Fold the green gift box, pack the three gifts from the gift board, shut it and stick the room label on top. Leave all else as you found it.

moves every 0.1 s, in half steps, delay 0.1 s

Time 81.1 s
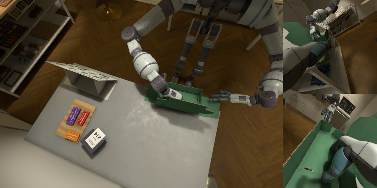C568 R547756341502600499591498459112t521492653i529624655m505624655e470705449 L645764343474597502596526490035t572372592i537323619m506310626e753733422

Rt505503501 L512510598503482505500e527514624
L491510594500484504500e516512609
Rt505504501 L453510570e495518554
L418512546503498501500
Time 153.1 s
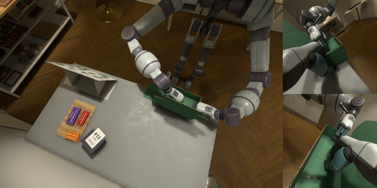C568 R550756341501600500584499446020t521537654i530578654m506578654e470704449 L585754320480597510587523456004t521452652i530428653m505427654e697735371

hold
Rt498499500
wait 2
R500504504e494496506 L495498499498500497500t501489497i500506498m500503499
R504484507496498498500 L496498500495500491500t499500500i500501500m500501500
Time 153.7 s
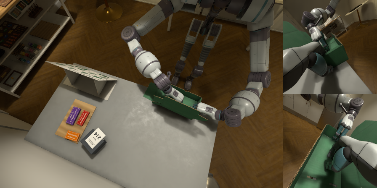C568 R550756342501600500584499446020t520537654i530578654m506578654e469704449 L585754320480597510587522456004t521451652i530427654m505426654e697735371

R519456517490496499500t500499500 L497498499493500488500t500501500i500500499m500500499
R533430527483496503500t501501499 L500500500496500489500t501500500i499500500m501501500
R544424534480494505500 L503502501498500492500t502488497i499506499m501504499
R546428531480494505500t501501500 L503502501t503478492i499513496m501508497
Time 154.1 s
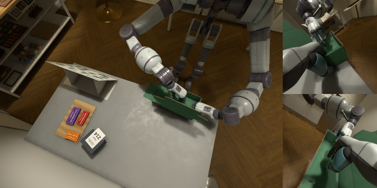C568 R555743346499599490586496449020t520538653i530578654m506578654e466700452 L585754320488599507588514455006t521452652i530426654m506426654e696733369

R552438518483494503500 Lt503476490i500515494m500509496
R564450502485494502500e508492474 Lt503477491i500515494
R573464486488494503500e521498453 Lt503478491
R579474476488496503500e532506441
